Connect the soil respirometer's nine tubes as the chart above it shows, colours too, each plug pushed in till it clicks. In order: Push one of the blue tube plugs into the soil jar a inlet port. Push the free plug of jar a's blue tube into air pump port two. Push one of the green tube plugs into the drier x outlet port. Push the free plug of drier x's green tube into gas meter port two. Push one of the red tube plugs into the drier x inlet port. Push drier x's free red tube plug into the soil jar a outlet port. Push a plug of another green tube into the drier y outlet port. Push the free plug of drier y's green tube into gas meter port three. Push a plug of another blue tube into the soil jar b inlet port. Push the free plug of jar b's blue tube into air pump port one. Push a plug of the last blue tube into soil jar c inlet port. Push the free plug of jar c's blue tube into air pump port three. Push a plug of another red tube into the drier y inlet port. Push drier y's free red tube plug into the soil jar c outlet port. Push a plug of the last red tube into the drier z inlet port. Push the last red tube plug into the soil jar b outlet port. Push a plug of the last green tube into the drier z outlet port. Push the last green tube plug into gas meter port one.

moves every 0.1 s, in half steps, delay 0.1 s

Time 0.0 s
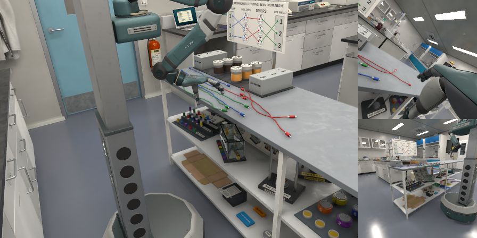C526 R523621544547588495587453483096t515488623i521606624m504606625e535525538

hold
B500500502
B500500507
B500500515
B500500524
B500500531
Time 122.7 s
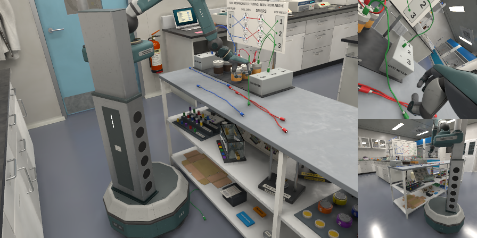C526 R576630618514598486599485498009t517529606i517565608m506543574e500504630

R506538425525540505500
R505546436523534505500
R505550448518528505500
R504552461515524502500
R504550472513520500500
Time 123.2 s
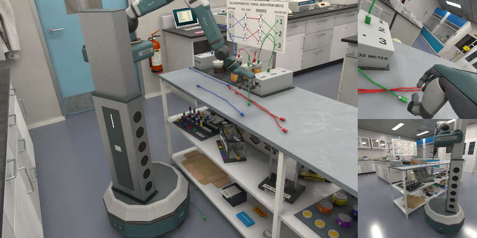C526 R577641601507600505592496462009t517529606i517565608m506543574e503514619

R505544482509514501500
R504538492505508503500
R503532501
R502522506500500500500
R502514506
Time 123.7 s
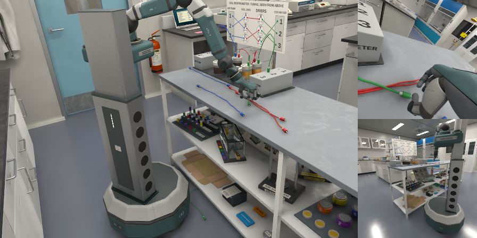C526 R578653597506599512587501451009t517529606i517565608m506543574e506525616

R501508504
hold
R500500500
hold
R499500503498498501500
R501506508494492502500
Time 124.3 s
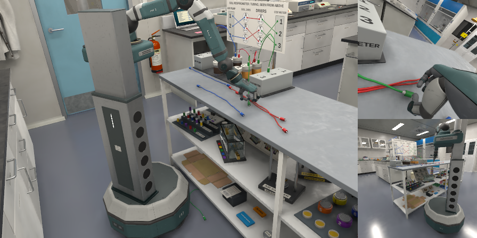C526 R578655598506599512587500451009t517529606i517565608m506543574e507527616

R502510514492486502500
R503516516491484505500
R502520514491484505500
R501522508
R499520504
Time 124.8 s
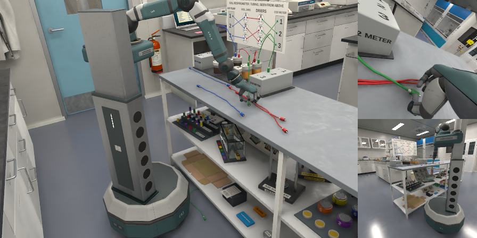C526 R579658601502600506593500462009t517529606i517565608m506543574e508529618

R500514500
R500512500t500505500i500495500
hold
Ri500495500
Ri500495500
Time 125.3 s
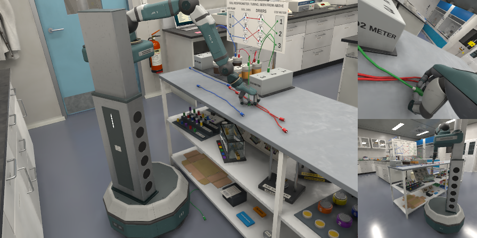C526 R579662601502600506593500463005t517533606i518562608m506543574e509532618

Rt500499500i500498499
Rt501499499i501497498m500500499
R498502501498498501500t501501499i501496498m500500497
R498496501494492502500
R498488501491486505500m500500497
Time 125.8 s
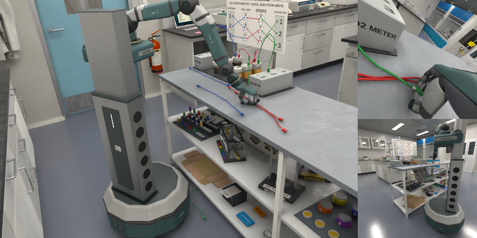C526 R579662601503600505593499464004t518533606i518560607m506543573e509532618

R497482503483476505500m500500497
R493482504477466505500t500502499
R489488506473462507500i500497499m500501498
R487496506472462505500m500501498
R489504506469460501500
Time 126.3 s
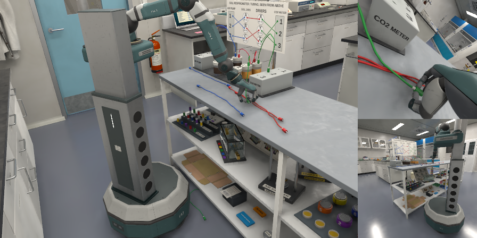C526 R577658601499599488599500488003t518533606i518559607m506543568e508528619

R493510504468462500500
R495512504468464498500
R497514503467464494500
R499512503466466492500
R500508500465468490500
